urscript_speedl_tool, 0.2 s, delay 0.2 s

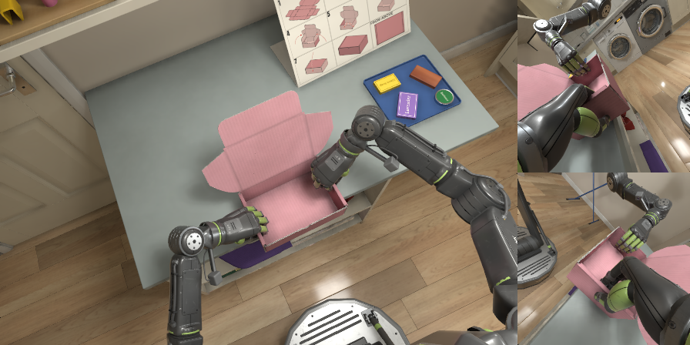R 102 955 347, 0 100 0, -80 0 -61, 3, tips 17 32 124, 21 51 126, 3 49 123, -12 46 121, -27 49 109. L -97 990 229, 22 97 11, -88 25 -41, 3, tips 16 -43 121, 21 -61 124, 4 -61 124, -12 -62 121, -27 -71 109. Base. Camera 1867, -8 92 38, 100 9 0

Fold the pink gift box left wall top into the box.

speedl(in_tool([-0.097, -0.023, -0.001, 0.00, 0.02, 0.04]), a=5) # right
rq_move(255) # right
set_thumb([0.000, 0.000, 0.000]) # right
set_index([0.000, 0.000, 0.000]) # right
set_middle([0.000, 0.000, 0.000]) # right
set_ring([0.000, 0.000, 0.000]) # right
set_little([0.000, 0.000, 0.000]) # right
speedl(in_tool([-0.109, 0.000, 0.001, 0.01, 0.01, 0.04]), a=5) # left
rq_move(255) # left
set_thumb([0.000, 0.000, 0.000]) # left
set_index([0.000, 0.000, 0.000]) # left
set_middle([0.000, 0.000, 0.000]) # left
set_ring([0.000, 0.000, 0.000]) # left
set_little([0.000, 0.000, 0.000]) # left
set_base([0.000, 0.000, 0.00])
